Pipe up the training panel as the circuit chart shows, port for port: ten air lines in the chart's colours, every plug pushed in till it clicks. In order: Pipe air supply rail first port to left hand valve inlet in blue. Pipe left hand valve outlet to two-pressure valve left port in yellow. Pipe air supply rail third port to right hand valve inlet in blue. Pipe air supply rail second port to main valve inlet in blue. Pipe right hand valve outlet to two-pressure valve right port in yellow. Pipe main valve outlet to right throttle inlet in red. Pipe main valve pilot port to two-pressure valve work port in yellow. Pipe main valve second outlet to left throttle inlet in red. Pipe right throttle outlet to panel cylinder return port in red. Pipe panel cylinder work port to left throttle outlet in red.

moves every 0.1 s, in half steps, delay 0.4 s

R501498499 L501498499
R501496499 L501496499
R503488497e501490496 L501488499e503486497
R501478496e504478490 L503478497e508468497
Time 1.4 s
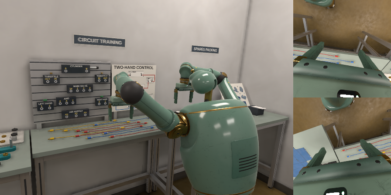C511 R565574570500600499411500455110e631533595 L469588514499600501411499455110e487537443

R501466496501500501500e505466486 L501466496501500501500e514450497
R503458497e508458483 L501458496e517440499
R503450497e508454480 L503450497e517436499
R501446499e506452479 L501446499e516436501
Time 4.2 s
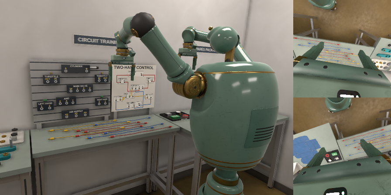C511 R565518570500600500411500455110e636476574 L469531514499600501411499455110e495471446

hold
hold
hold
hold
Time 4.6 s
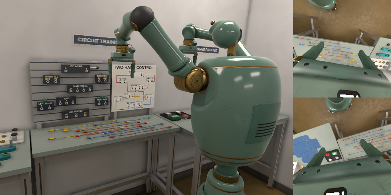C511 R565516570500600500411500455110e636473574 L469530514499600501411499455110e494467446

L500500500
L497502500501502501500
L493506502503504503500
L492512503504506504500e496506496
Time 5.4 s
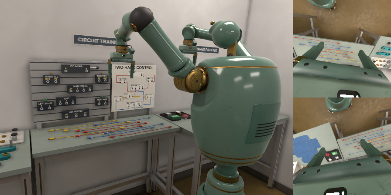C511 R565516570500600500411500455110e636473574 L468530514497600503410499457110e494468445

L477534516515522514500e487522485
L478536521518526516500e484524482
L481538526519530518500e482526481
L483538530521536519500e482528481
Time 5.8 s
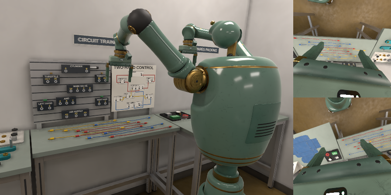C511 R565516570500600500411500455110e636473574 L464536516492599509406496466110e492470444

R501500499 L489538536523542522500e482532481
L496536543526546524500e482536478
L508530551529550527500e481540480
L519524556532556530500e481544480
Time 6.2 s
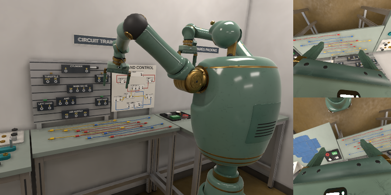C511 R565516570500600500411500455110e636473574 L459545522484595526402487487110e488477440

L529516557537556531500e481546477
L535506557539554531500e481550477
L536492552542550531500e484554477
L534482548545544528500e485558475
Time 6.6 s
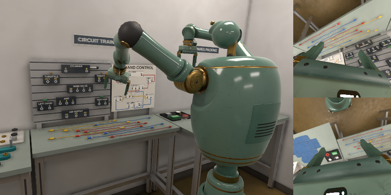C511 R565516570500600500411500455110e636473574 L459551531480586547405470514110e485482437

L533474544546538526500e486558476
L537470540546536524500e485564484
L548468536546536524500e485566486
L565466533546540524500
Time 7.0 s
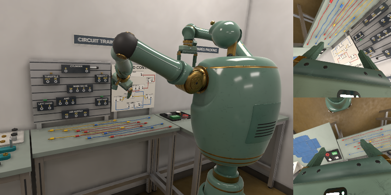C511 R565516570500600500411500455110e636473574 L466552542486565575425444534110e481492433

L587470526545546522500
L604472520545552522500
L619478509542556522500e485560519
L634486496539560525500e485558525
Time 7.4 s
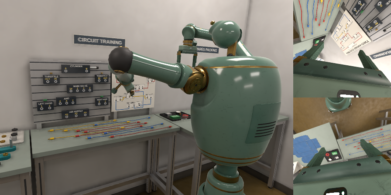C511 R565516570500600500411500455110e636473574 L474546550500535594446421529110e478505429

L647492483538566527500e487562532
L649504469535568527500e486556539
L648516452534572528500e488550543
L645528438531574531500e489546553
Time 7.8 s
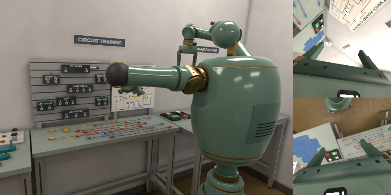C511 R565516570500600500411500455110e636473574 L501540553538505592474405517110e474522432

L633544427527574533500e489538556
L620556417523576537500e490530561
L601568411520576540500e493526567
L580578411517574543500e493520567
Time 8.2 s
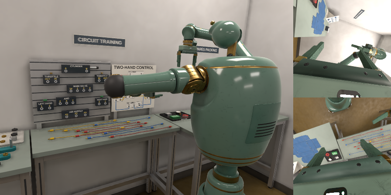C511 R565516570500600500411500455110e636473574 L528543546574498567496400501110e472530438

L556586413515572546500e496516570
L532590418513568550500e497508568
L507592428512564552500e498500567
L488590437511560553500e500494565
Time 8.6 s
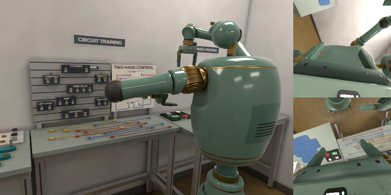C511 R565516570500600500411500455110e636473574 L552555529597514521518404480110e470537450

L468586449511556556500e504486569
L455576464511552556500e504486564
L442568477509546558500
L434558488509542558500
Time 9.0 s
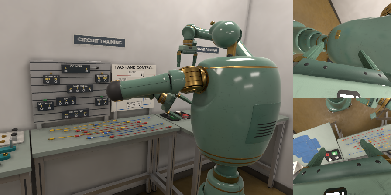C511 R565516570500600500411500455110e636473574 L557574513585547478536416458110e470539464

L429546500511536556500
L428536510511532553500
L428526516513528550500e512476546
L431516521513524548500e511478541
